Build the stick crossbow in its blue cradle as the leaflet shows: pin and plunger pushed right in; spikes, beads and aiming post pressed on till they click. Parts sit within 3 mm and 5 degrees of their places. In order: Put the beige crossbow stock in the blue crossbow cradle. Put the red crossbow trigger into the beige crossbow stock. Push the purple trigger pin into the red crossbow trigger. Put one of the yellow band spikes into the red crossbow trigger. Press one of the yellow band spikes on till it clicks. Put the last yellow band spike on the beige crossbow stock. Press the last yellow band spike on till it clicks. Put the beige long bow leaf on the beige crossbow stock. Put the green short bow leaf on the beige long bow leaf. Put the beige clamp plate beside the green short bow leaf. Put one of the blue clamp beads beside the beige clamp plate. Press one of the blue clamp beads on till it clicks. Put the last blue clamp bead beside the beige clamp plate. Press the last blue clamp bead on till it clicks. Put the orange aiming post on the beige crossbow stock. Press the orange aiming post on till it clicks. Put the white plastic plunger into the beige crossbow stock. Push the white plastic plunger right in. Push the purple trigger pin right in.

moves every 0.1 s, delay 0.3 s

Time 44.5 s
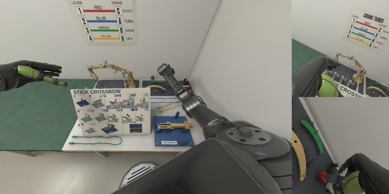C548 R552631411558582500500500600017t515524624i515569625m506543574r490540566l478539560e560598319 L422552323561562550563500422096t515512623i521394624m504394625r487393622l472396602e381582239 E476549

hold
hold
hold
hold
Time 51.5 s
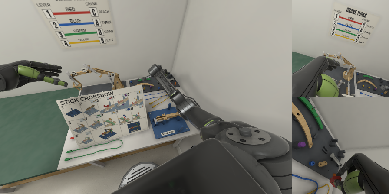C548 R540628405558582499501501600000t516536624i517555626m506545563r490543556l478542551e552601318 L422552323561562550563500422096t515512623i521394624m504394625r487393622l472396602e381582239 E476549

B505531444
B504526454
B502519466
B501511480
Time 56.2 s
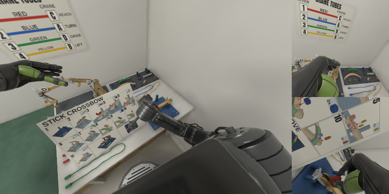C548 R508624338549582530446502584000t516536624i517555626m506545563r490543556l478542551e561621292 L422552323561562550563500422096t515512623i521394624m504394625r487393622l472396602e381582240 E476549

R503499496508500506500
R504499495510500507500
R504500495510500507500
R503500495510500507500
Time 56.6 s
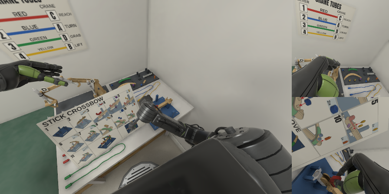C548 R508624337547582533445497584000t516536624i517555626m506545563r490543556l478542551e562621291 L422552323561562550563500422096t515512623i521394624m504394625r487393622l472396602e381582240 E476549

R503500496510500506500
R503501497507500504500
R502502498
R501502499e504498502
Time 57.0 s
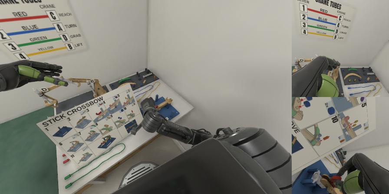C548 R508624336539580545447479582000t516536624i517555626m506545563r490543556l478542551e570622286 L422552323561562550563500422096t515512623i521394624m504394625r487393622l472396602e381582240 E476549

R501502499
R501500499498500498500
R500500500495500497500
R499499502493500496500t501510497 L501499499
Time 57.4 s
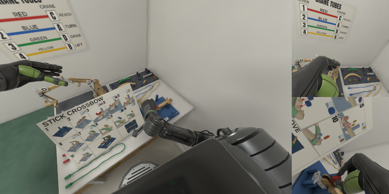C548 R509625336537579549447475581000t516536624i517555626m506545563r490543556l478542551e574621284 L422552324561562550563500422096t515512623i521394624m504394625r487393622l472396602e381582240 E476549

R498499503492500495500
R498499503492500494500
R498500503492500494500
R498500503491500495500
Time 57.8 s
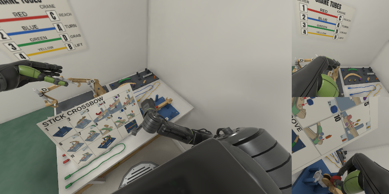C548 R509625336541581542446484583000t516536624i517555626m506545563r490543556l478542551e571621286 L422552324561562550563500422096t515512623i521394624m504394625r487393622l472396602e381582240 E476549

R498499503492500495500
R499499502495500497500
hold
hold
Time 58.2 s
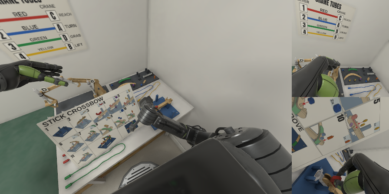C548 R508626337548582532445499584000t516536624i517555626m506545563r490543556l478542551e564621290 L422552323561562550563500422096t515512623i521394624m504394625r487393622l472396602e381582240 E476549

hold
R501502499
R501506499
R501507500
R501506500
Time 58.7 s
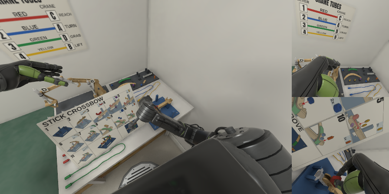C548 R508626337549582530445502584000t516536624i517555626m506545563r490543556l478542551e562621291 L422552323561562550563500422096t515512623i521394624m504394625r487393622l472396602e381582240 E476549

R501505499
R502504499
R502501500
R503500501
